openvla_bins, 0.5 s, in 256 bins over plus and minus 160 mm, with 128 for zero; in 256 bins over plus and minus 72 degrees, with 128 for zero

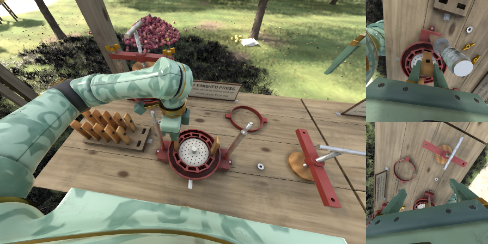R 441 -103 318, 0 59 81, 43 73 -53, 110. L -26 38 427, 0 59 81, 15 -80 59, 29. Base. Head 9 54. Camera 1368, 0 -59 -81

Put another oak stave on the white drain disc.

128 128 128 128 128 128 255 127 128 128 128 128 128 1 128 128 128 128 128
